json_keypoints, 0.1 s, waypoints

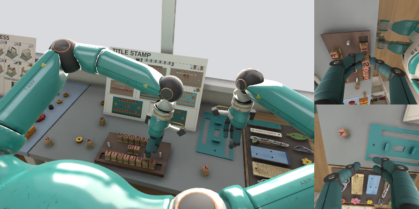R 467 -321 904, 0 -1 -100, 99 15 0, 28, tips 0 -23 145, 12 22 147, -12 22 147. L 351 -71 901, -16 19 -97, -98 6 17, 13, tips 0 16 145, 12 -13 146, -12 -16 147. Base. Camera -77 -196 1451, 76 19 -63, 25 -97 1
{"right": {"points": [466.8, -320.5, 1023.8, 442.8, -324.8, 903.9, 490.6, -317.6, 903.8], "thumb": [0.0, -23.3, 145.3], "index": [11.5, 22.0, 146.5], "middle": [-11.5, 22.2, 147.0]}, "left": {"points": [369.4, -93.5, 1017.4, 334.6, -69.6, 903.9, 367.0, -71.6, 898.3], "thumb": [0.0, 15.6, 145.2], "index": [11.5, -13.3, 145.9], "middle": [-11.5, -15.6, 146.7]}, "base": [0.0, 0.0, 0.000]}

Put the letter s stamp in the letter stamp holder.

{"right": {"points": [466.3, -320.8, 1023.7, 442.2, -325.4, 903.7, 490.0, -317.7, 903.6], "thumb": [0.0, -23.4, 145.2], "index": [11.5, 22.1, 146.5], "middle": [-11.5, 22.3, 147.0]}, "left": {"points": [373.4, -122.5, 1009.1, 338.7, -94.2, 896.7, 368.1, -99.8, 890.4], "thumb": [0.0, 14.8, 144.8], "index": [11.5, -12.9, 146.1], "middle": [-11.5, -13.6, 145.7]}, "base": [0.1, -0.4, 0.000]}
